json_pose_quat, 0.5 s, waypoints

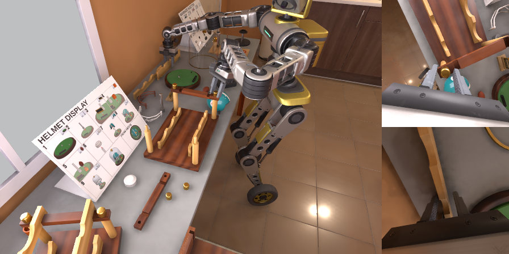R 565 -437 27, 0 0 -100, -90 43 0, 38. L 357 145 176, 23 13 -96, 49 -87 0, 38. Base. Camera 550 1035 785, -7 -74 -67, -100 9 0
{"right": {"position": [0.565, -0.437, 0.027], "rotation": [0.003, -0.534, 0.846, 0.001], "gripper": 0.038}, "left": {"position": [0.357, 0.145, 0.176], "rotation": [0.033, -0.959, -0.252, -0.129], "gripper": 0.038}, "base": [0.000, 0.000, 0.000]}

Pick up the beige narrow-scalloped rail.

{"right": {"position": [0.565, -0.437, 0.018], "rotation": [0.000, -0.534, 0.846, -0.003]}, "left": {"rotation": [0.033, -0.959, -0.253, -0.128]}}
